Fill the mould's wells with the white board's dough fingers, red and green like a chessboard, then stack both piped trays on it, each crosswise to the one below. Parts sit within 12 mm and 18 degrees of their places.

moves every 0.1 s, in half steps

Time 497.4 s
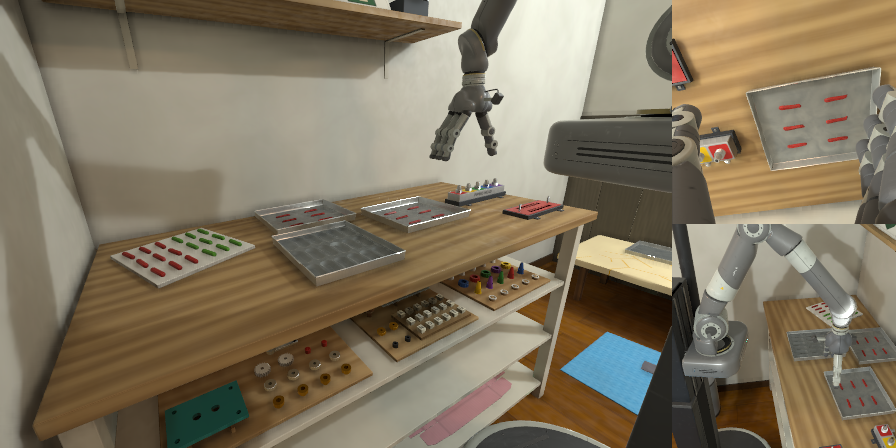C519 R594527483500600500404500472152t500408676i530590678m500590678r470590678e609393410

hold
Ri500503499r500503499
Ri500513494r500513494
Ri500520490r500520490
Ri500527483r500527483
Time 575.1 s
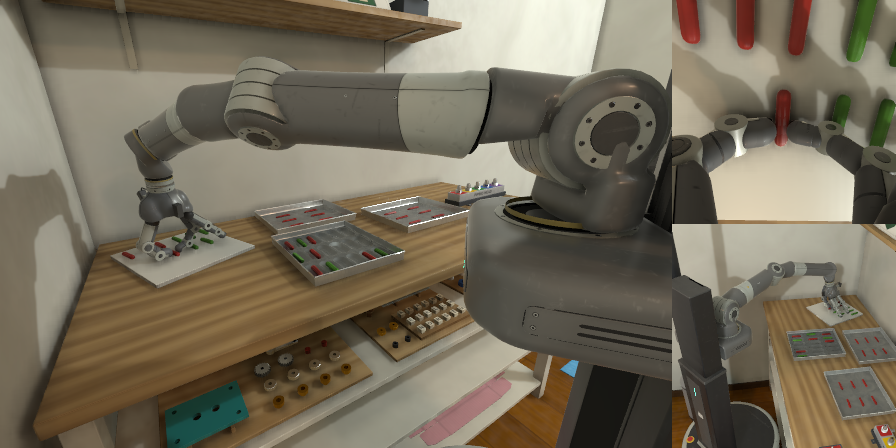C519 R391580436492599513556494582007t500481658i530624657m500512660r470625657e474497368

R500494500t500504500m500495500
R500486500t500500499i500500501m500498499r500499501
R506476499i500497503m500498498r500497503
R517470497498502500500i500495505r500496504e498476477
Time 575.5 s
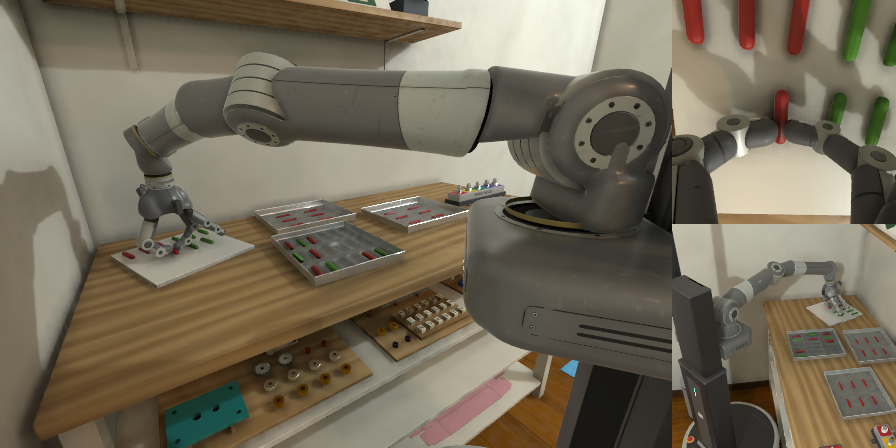C519 R391578436492599513556494582004t500482658i530625657m500510660r470624657e474495367

R540470491498506498500t500503499i500493506m500497499
R563476488498508498500i500495504r500497502
R583484483498510498500i500498501
R595488481499512496500i500498501r500497502
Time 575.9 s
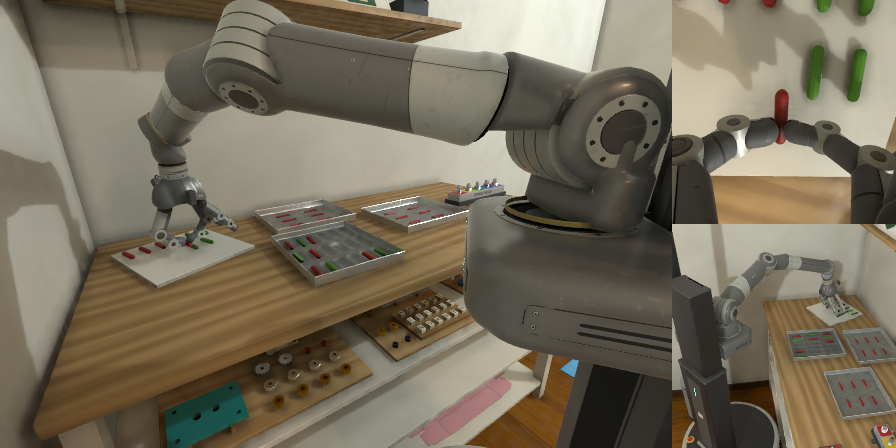C519 R404573433493599512561495579004t500483658i530617663m500510660r470619662e475483354

R606492479497512495500i500497502r500496503
R614496477497514495500r500496503e517444442
R621498476497516495500e520450447
R621500476497514493500e523452455
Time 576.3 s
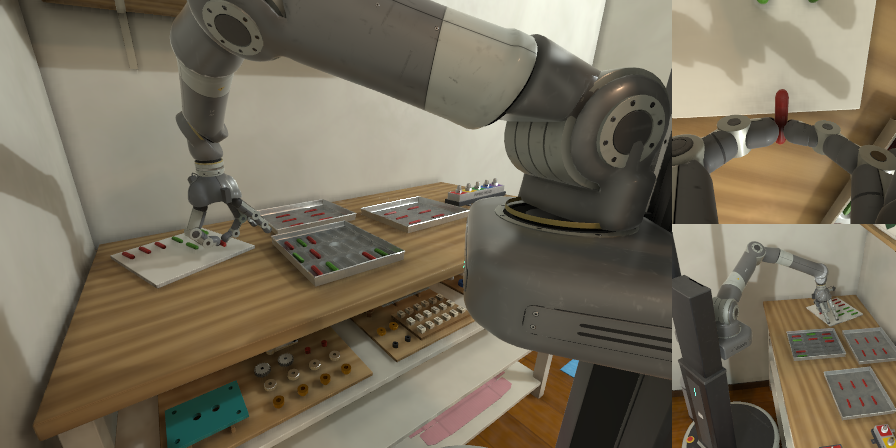C519 R429571429496599511569495572004t500483658i530615665m500510660r470615664e479469341

R622500478495514493500e523454466
R622500478495516495500
R623500476495516495500
R621500476497514495500
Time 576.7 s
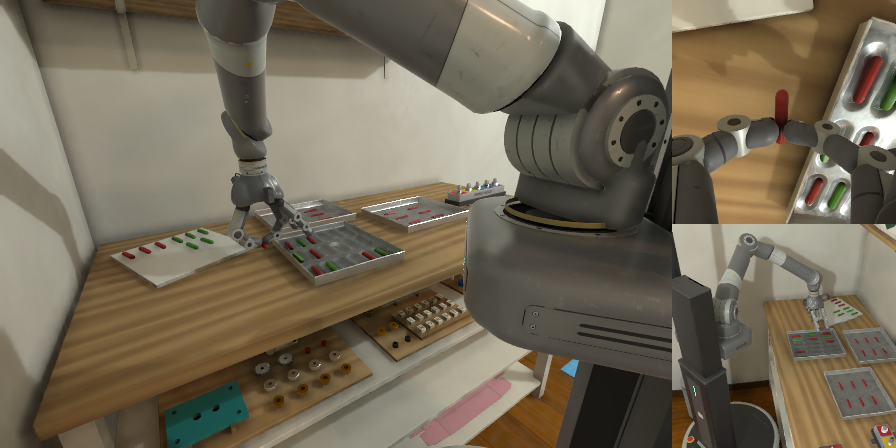C519 R455571423499600508576496564004t500483658i530615665m500510660r470615665e485458334

R620500478497514495500
R622500478495516495500e525468488
R620504478495516495500e520474494
R616512477495514495500
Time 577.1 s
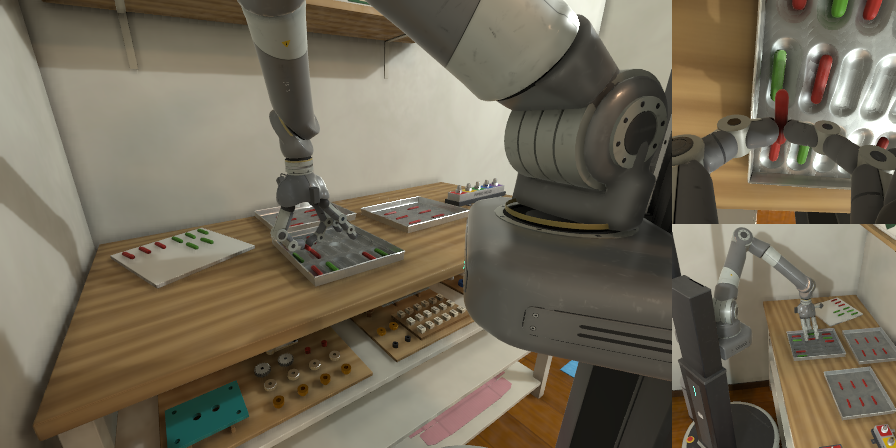C519 R482572418502600505583496555004t500483658i530615665m500510660r470615665e491450332

R601520481497512495500
R578526486496510497500
R549528491498506498500
R523526496
